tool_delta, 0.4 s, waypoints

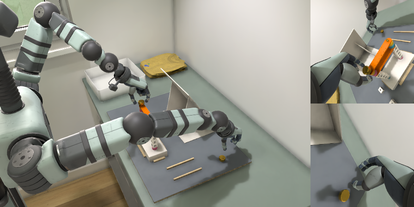R 225 815 844, 0 100 0, 76 0 65, 39, tips 12 13 105, 20 65 105, 5 65 105, -8 34 55. L -104 670 958, -1 100 0, -98 -1 -18, 19, tips 13 -17 104, 13 -62 105, 5 -36 62, -8 -34 55. Base. Camera 1629, -4 58 81, 100 7 0

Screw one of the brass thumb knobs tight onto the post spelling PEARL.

R499500500500500500499t500500500i500500500m500500500r500500500 L502498500500500398501t500500500i500499500m500500500r500500500 B500500500
